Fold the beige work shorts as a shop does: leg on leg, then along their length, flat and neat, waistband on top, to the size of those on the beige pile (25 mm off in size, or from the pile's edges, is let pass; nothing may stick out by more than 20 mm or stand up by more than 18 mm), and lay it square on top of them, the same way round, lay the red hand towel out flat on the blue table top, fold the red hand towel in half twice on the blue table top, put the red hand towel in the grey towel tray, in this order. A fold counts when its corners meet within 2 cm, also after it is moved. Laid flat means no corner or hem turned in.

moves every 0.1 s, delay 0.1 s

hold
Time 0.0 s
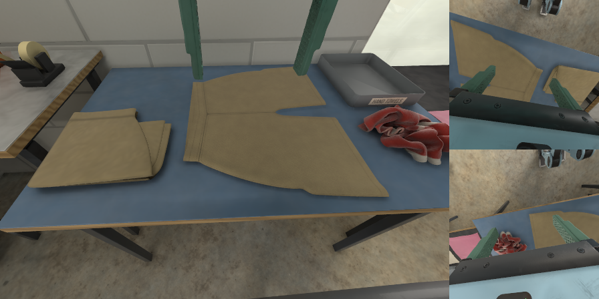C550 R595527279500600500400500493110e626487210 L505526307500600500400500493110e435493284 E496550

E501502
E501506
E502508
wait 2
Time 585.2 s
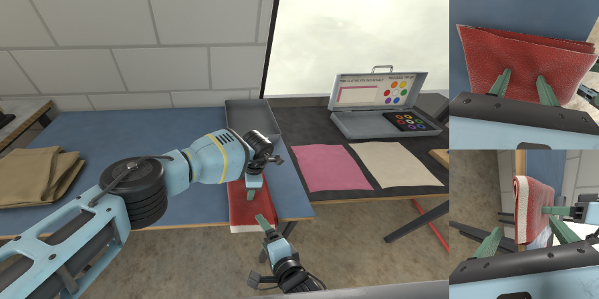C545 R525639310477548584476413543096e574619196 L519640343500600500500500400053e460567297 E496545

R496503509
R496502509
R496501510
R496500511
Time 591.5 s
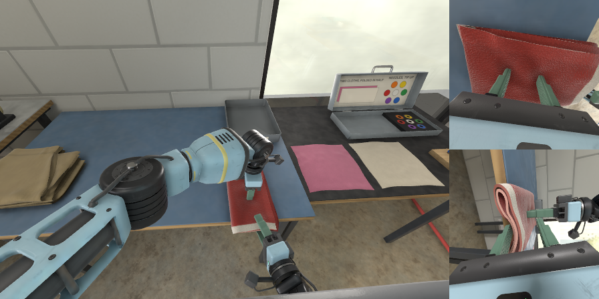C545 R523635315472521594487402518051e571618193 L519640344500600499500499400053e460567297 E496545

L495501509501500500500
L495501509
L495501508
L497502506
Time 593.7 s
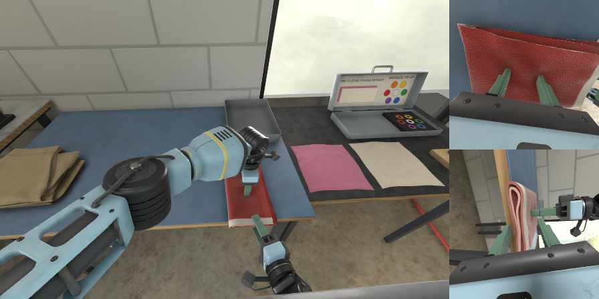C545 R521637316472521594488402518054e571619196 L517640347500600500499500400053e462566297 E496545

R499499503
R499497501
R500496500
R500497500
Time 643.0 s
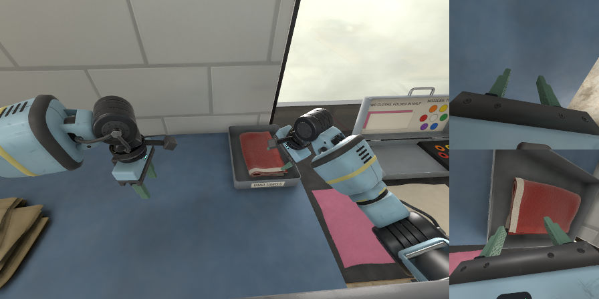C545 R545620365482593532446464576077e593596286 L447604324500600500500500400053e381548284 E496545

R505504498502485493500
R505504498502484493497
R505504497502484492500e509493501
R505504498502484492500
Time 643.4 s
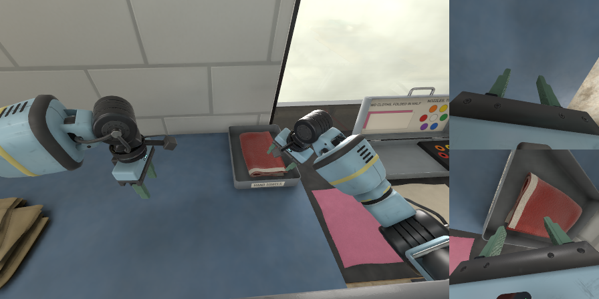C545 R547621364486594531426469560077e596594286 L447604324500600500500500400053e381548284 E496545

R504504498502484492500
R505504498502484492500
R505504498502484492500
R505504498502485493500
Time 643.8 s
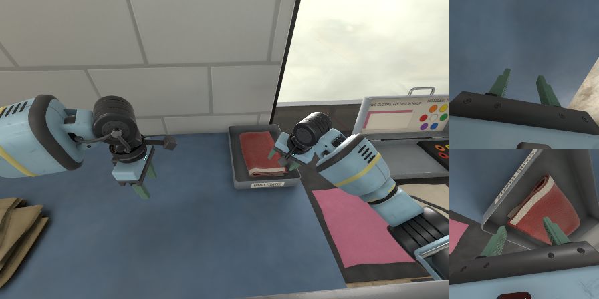C545 R549623363489595531413476542074e598592286 L447604324500600500500500400053e381548284 E496545

R505504498502486493500
R504504498502486493500
R504504498502486493500
R504503498502487493497
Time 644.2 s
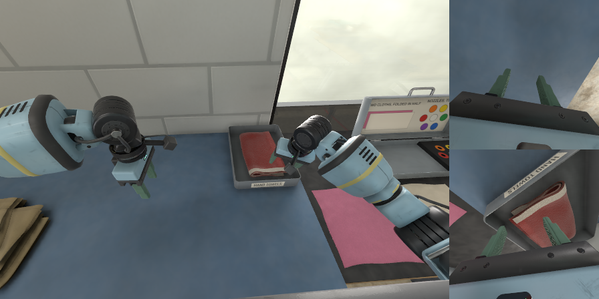C545 R551625362493595532403486519074e601591285 L447604324500600500500500400053e381548284 E496545

R504503499502488494500
R503503499501488495500
R503503499501489495500
R503502499501490495500
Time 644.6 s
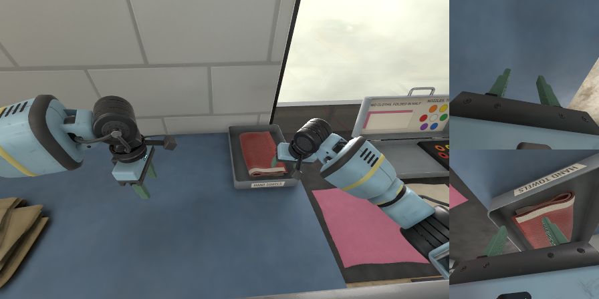C545 R553626362495594533400495502071e603589285 L447604324500600500500500400053e381548284 E496545

R503502499501492496500
R502501499501493497500
R501501499501496498500
hold
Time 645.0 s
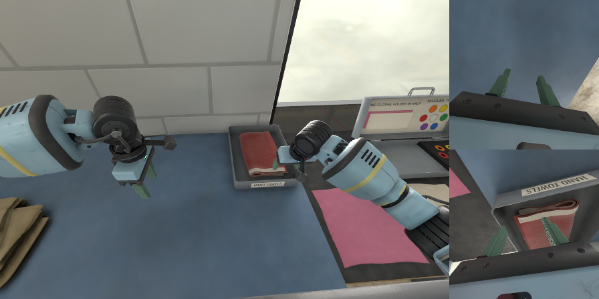C545 R554627361497594534400500492071e605589285 L447604324500600500500500400053e381548284 E496545

hold
R500501500498500500494
R500502499496500499487
R499502498495500499500
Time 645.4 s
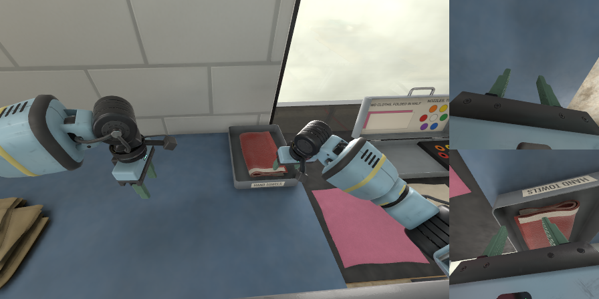C545 R554627361497595532400500491063e604589285 L447604324500600500500500400053e381548284 E496545

R499503497494500500490
R499505497493500500500
R500507497492500499491
R499509497491500499500
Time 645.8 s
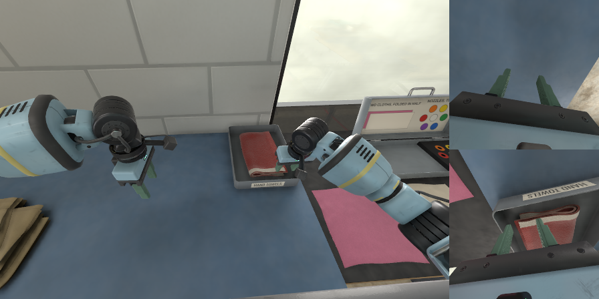C545 R553629360498597523400500491041e602588287 L447604324500600500500500400053e381548284 E496545

R499509497491500499491
R499510497492500499500
R500511496492500499490
R500512496493500499500
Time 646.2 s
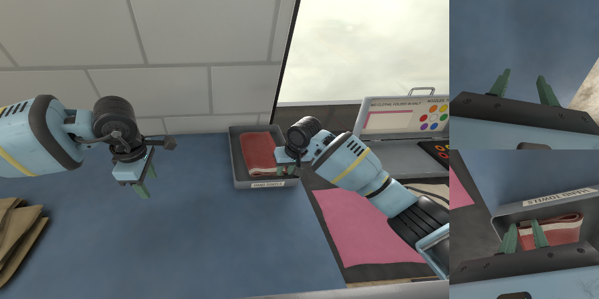C545 R553633359499599511400500491023e598588290 L447604324500600500500500400053e381548284 E496545

R499513497493500499494
R499513498494500499500
R500511498496500499500
R500506499498500500500
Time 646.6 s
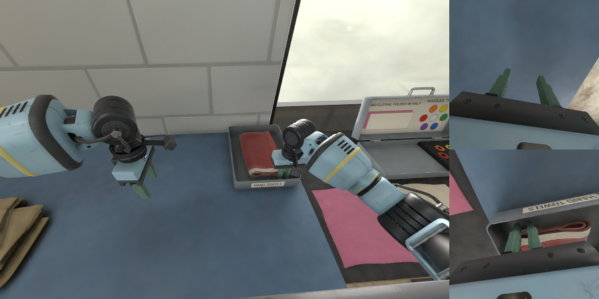C545 R553639358501600501400501491014e594589292 L447604324500600500500500400053e381548284 E496545

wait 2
R500500500
hold
R500501500
R500502500
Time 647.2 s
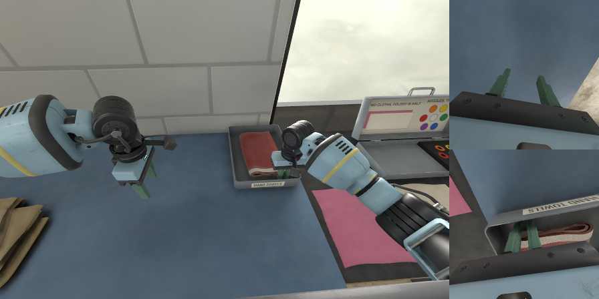C545 R553639358500600500400500491014e593589292 L447604324500600500500500400053e381548284 E496545

R500503500
R500503500
R500502500
R500502500
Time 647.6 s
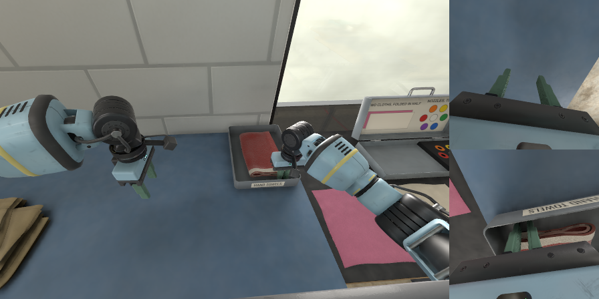C545 R553640358500600500400500491014e593589292 L447604324500600500500500400053e381548284 E496545

R500503500
R500503500
R500500500
hold
hold
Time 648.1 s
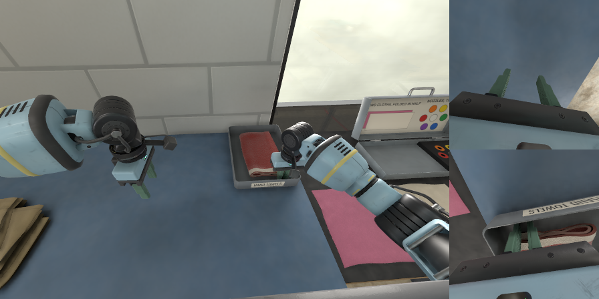C545 R553641358500600500400500491014e593589292 L447604324500600500500500400053e381548284 E496545

hold
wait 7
R500500501
R500501502
R500501503
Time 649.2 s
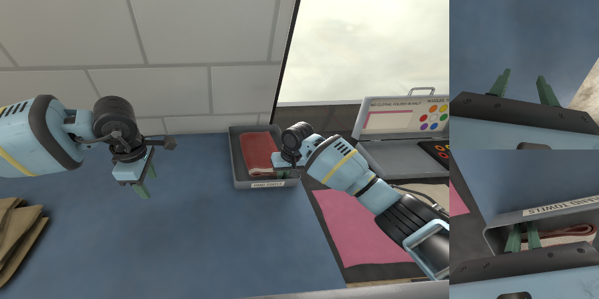C545 R553641358500600500400500491014e593589292 L447604324500600500500500400053e381548284 E496545

R500501504
R501501505
R501501505
R501501504
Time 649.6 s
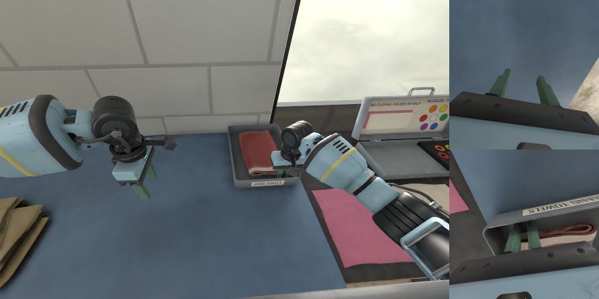C545 R553641360500600500400500491014e592589293 L447604324500600500500500400053e381548284 E496545

R501501504
R500500499
hold
hold
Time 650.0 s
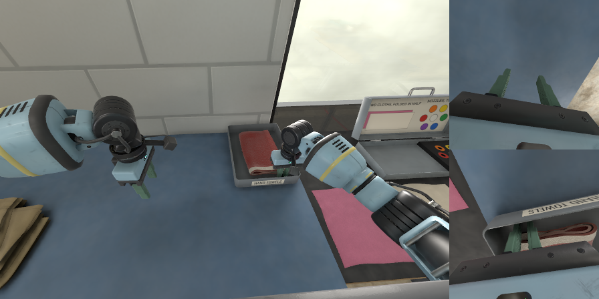C545 R553641360500600500400500491014e591588293 L447604324500600500500500400053e381548284 E496545

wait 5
R500499501
R500499502
R499500503
R499500503
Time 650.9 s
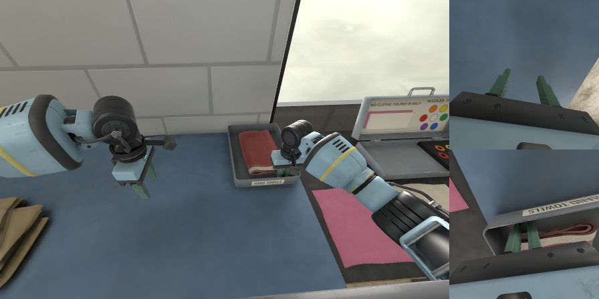C545 R553641360500600500400500491014e592588293 L447604324500600500500500400053e381548284 E496545

R500500504
R501500504
R502501504
R502500504
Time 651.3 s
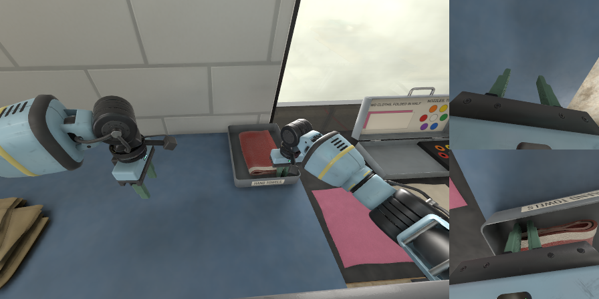C545 R553641362500600500400500491014e590588294 L447604324500600500500500400053e381548284 E496545

R501500504
R500500504
R501500504
R501500504
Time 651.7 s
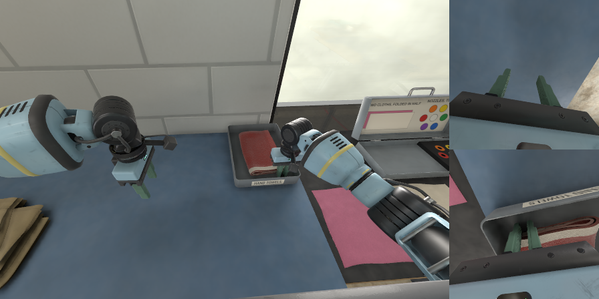C545 R554641363500600500400500491014e589587295 L447604324500600500500500400053e381548284 E496545

hold
hold
hold
hold
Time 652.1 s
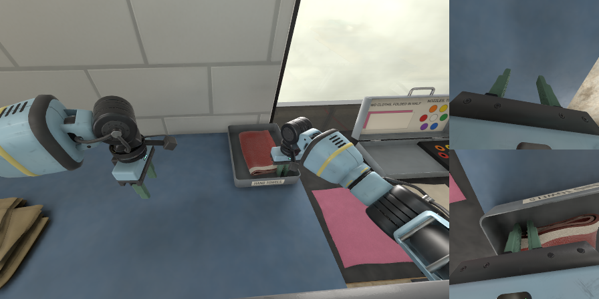C545 R554641364500600501400500491014e589587295 L447604324500600500500500400053e381548284 E496545

R500500498
R500499497
R501499496499500500500
R500498495
R500497495
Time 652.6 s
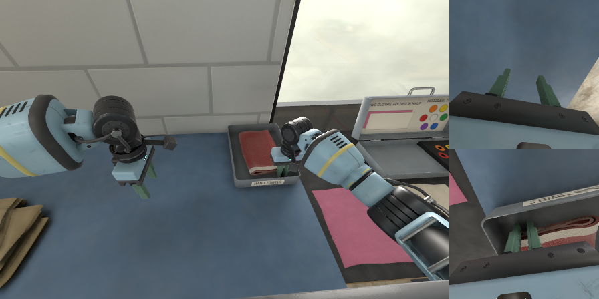C545 R554640363500600500400500491014e590587295 L447604324500600500500500400053e381548284 E496545

R500496495500500500511
R500494497502500500500
R500492498504500500516
R500489499506500501500
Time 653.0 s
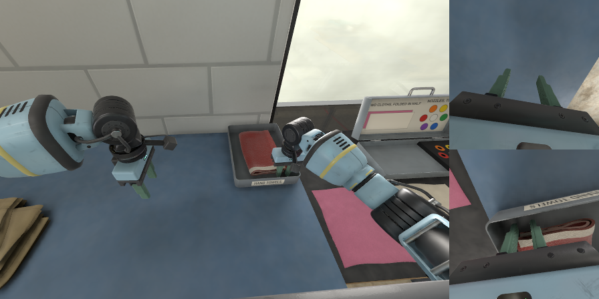C545 R554639361500600501400500491025e592588293 L447604324500600500500500400053e381548284 E496545

R499488500507500501510
R500488501508500501500
R499488502509500501510
R500489503510500501500
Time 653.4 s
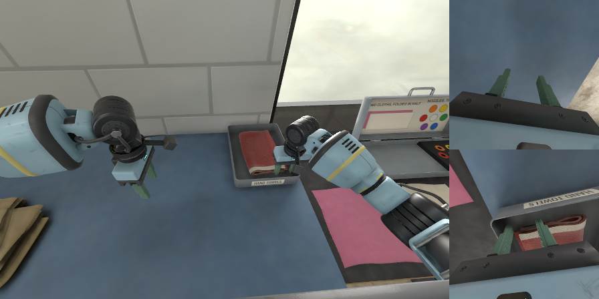C545 R554633361499599513400500491053e597588290 L447604324500600500500500400053e381548284 E496545

R499490503510500501508
R500491504509500501500
R500492503508500501505
R500493503508500500500
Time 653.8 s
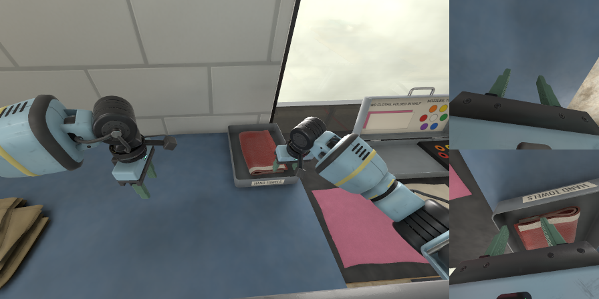C545 R554629363498596527400500491070e601589287 L447604324500600500500500400053e381548284 E496545

R500494502506500500500
hold
R500499501501500501500
hold
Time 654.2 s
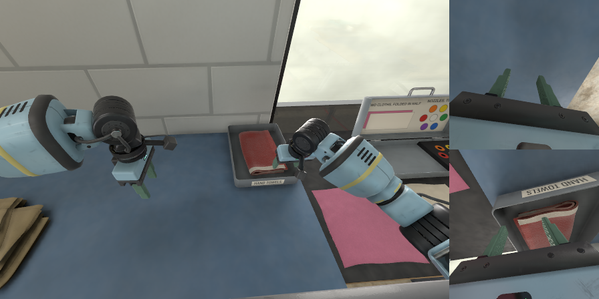C545 R554627363498594533400500491070e603589286 L447604324500600500500500400053e381548284 E496545

hold
R500493498499500499505 L500500500500500500507
R500486496498500499512 L500500500500500500517
R499479495498500500500
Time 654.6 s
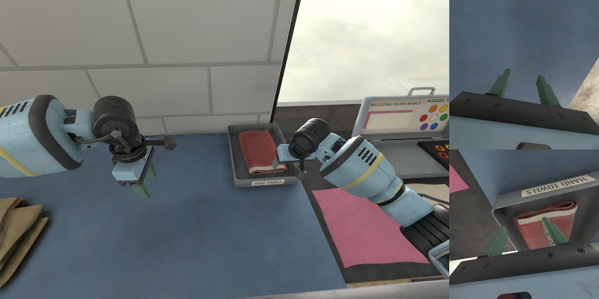C545 R554626363497594533400500491070e603589286 L447604324500600500500500400056e381548284 E496545

R499476494497500500508 L500500500500500500512
R499472493496500500500
R499470492496500500509e501486509 L500500500500500500512
R499470492496500500500
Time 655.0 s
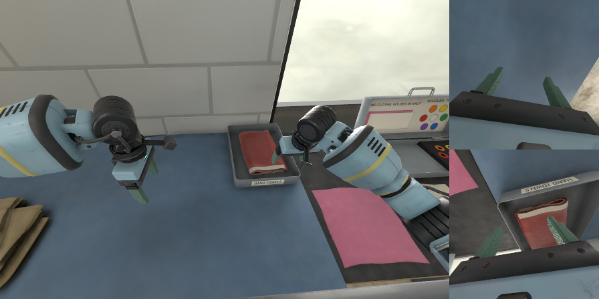C545 R553616360498596529400500491090e603585288 L447604324500600500500500400082e381548284 E496545

R499470492496500499507 L500500500500500500510
R498472492496500499500e501483509
R499473493497500500504e505478509 L500500500500500500506
R500478495497500500500e506478507
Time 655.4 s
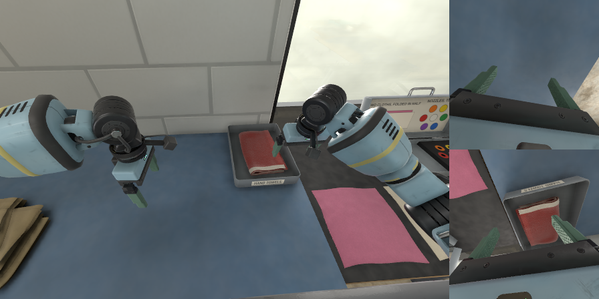C545 R553602356498597523400501491110e604576293 L447604324500600500500500400110e381548284 E496545

R499483496e505481506
R500490498e503488503
R500497499499500500500e501496501
hold
